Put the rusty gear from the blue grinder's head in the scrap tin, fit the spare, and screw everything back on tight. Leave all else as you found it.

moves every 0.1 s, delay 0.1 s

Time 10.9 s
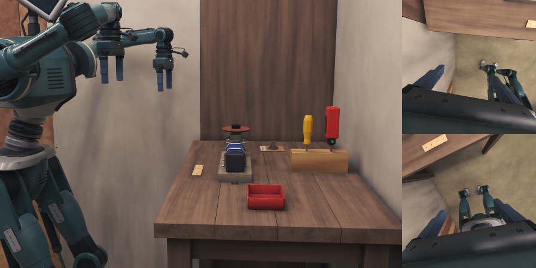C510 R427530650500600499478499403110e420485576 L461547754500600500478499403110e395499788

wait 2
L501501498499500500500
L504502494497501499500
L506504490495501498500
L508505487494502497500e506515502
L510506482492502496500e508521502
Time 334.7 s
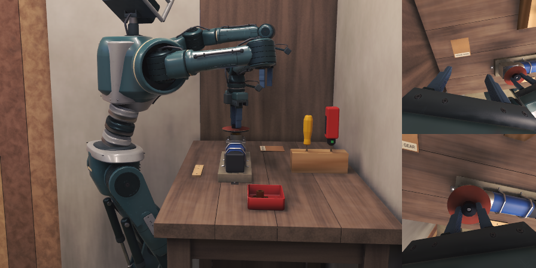C510 R531576701500600500524500403033e544506629 L564544749500600500455500411078e491496767

R501500500500559500500
R501500500500558500500
R501500500500558500500e500496499
R501500500500559500500
R501500500500559501500
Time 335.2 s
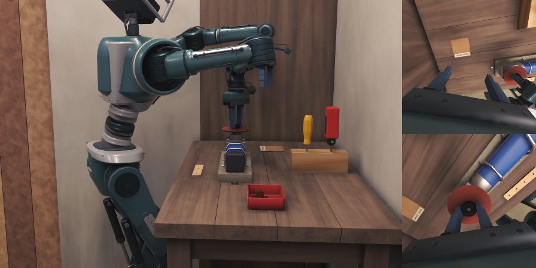C510 R531576701500600500427500431033e544505629 L565543748501600500455500411078e491496766

R501500500500558501500e499496500
R501500500500558501500
R501500500500559500500
R501500500500559501500
R500500500500558501500e499494502
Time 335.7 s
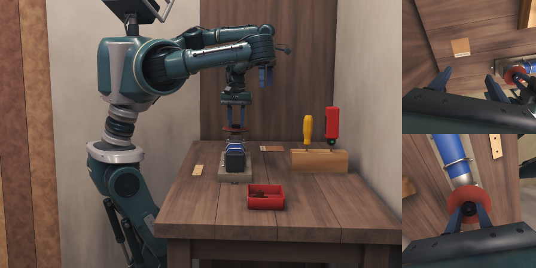C510 R531576701500600500402500519033e544504629 L564543749501600500455500411078e491496766

R500500500500558501500
R500500500500558501500
R500500500500559501500
R500500500500558501500
R500500500501555500500
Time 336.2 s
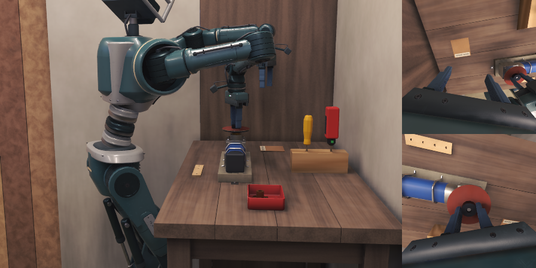C510 R531577701500600500477500597033e543502630 L565543748501600500455500411078e491496766

R500500500501535500500e499496500
hold
hold
R500500500500500500500
hold
R500500500500500500510
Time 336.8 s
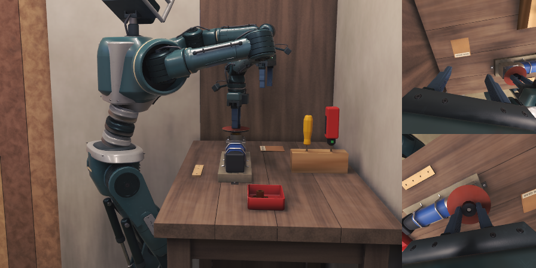C510 R531577701500600500529500596033e543501630 L565544748500600500455500411078e491496766

R500500500500500500506
hold
hold
R500500500500496500500
R500500500500477500500
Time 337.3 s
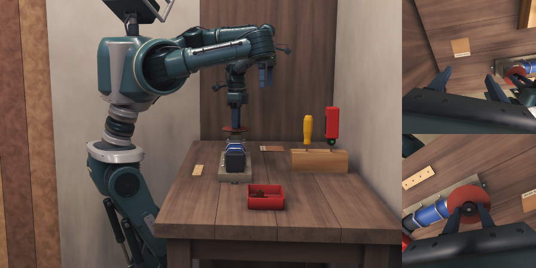C510 R531577701500600500529500596039e543501630 L565544748500600500455500411078e491496766

R500500500500456500500
R501500500500445500500
R501500500500442500500e500501499
R500500500500442500500
R499500500500441499500
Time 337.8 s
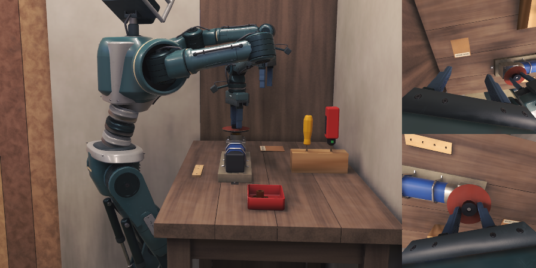C510 R531577701500600500458500591039e544502630 L565544749500600500455500411078e491496766

R500500500501441499500
R500500500500442500500e501503498
R500500500500442500500
R500500500500442500500
R500500500500442500500e500501499
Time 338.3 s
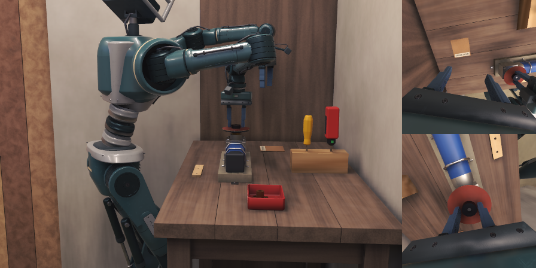C510 R531576701500600500400500508039e544504629 L565543748501600500455500411078e491496766

R500500500500442499500
R500500500500442499500
R500500500500442500500
R501500500500442500500e500501499
R500500500500441500500
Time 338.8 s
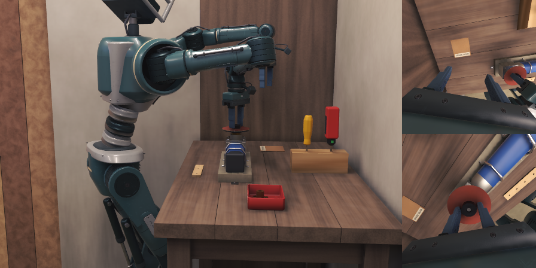C510 R531577701500600500443500418039e544506629 L565543749501600500455500411078e491496766

R500500500500442499500
R500500500500441499500e500500501
R500500500500441500500
R500500500500442500500
R500500500500442500500
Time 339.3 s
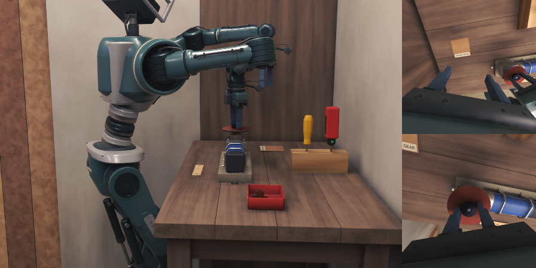C510 R531577701500600500543500410039e544506629 L565543748501600500455500411078e491496766

R500500500500446499500
R500500500500465499500e500499501
R500500500500487500500
hold
R500500500500500500483
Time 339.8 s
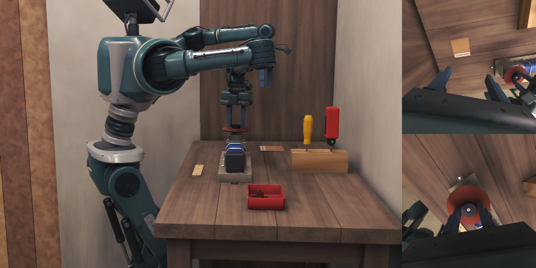C510 R531576701500600500592500461039e544507629 L565543748501600500455500411078e491496766

hold
hold
hold
R500500499500504500500
R500500499500521500500
